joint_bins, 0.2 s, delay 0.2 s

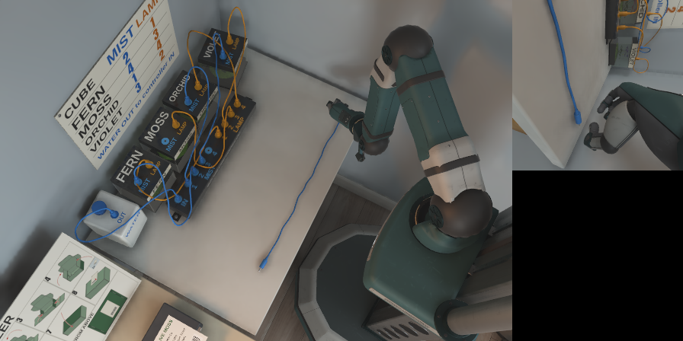R joints 38 68 126 -73 -60, 415 -307 43, 10 -74 -66, 99 10 4, 13, tips 17 27 107, 17 67 107, 6 43 74. Torso joints 725. Base. Camera 253 470 1361, 19 -31 -93, -83 -56 2

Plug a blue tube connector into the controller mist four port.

129 135 121 130 129 34 128 128 128 128 128 128 128 128 128 128 128 128 128
